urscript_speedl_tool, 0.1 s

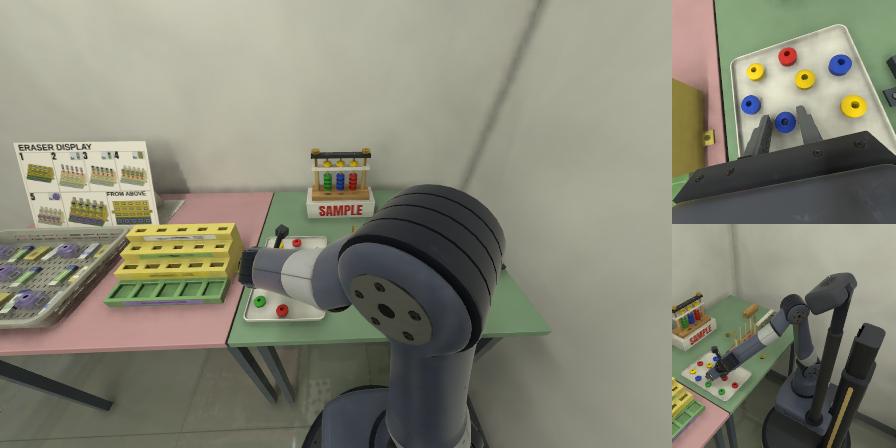R -152 512 416, -2 76 64, 100 0 4, 37. Base. Camera 539, 0 65 76, 100 0 0

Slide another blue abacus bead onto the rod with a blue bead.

speedl(in_tool([-0.002, 0.000, 0.002, 0.00, 0.00, 0.00]), a=5)
rq_move(169)
set_base([0.000, 0.000, 0.00])
